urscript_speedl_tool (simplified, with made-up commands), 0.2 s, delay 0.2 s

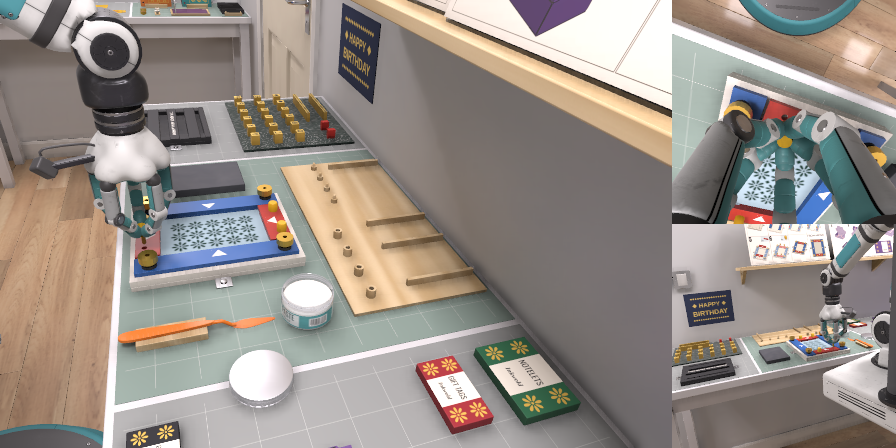R -259 403 589, 0 100 0, 25 0 97, 9, tips 0 -11 145, 11 -4 145, 7 11 145, -7 11 146, -11 -4 145. Base. Camera 462, 3 55 84, 100 -6 0

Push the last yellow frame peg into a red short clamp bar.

speedl(in_tool([0.001, -0.002, 0.021, 0.00, 0.00, 0.00]), a=5)
rq_move(201)
set_thumb([0.000, 0.000, 0.000])
set_index([0.000, 0.000, 0.000])
set_middle([0.000, 0.000, 0.000])
set_ring([0.000, 0.000, 0.000])
set_little([0.000, 0.000, 0.000])
set_base([0.000, 0.000, 0.00])
